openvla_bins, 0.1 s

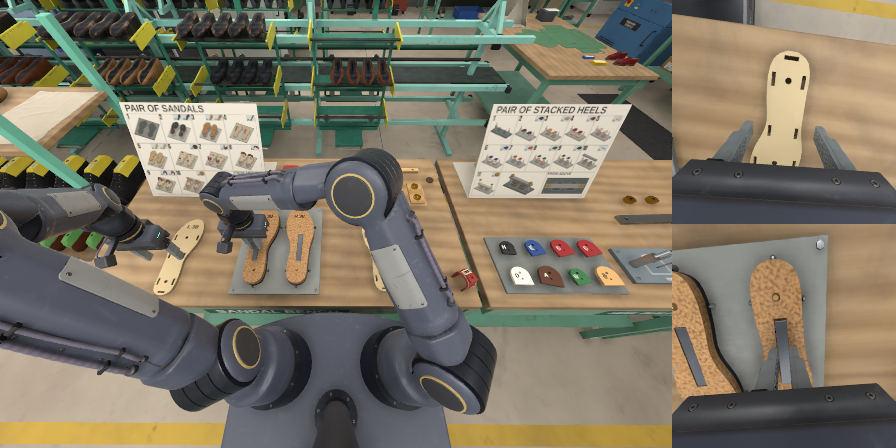R -234 59 652, 0 55 83, -100 0 0, 13. L -481 88 625, 0 56 83, -100 3 -1, 76. Base. Head 0 56. Camera 627, 0 -56 -83

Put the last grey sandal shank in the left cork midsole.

128 128 128 128 128 128 0 128 128 128 128 128 128 177 128 128 128 128 128
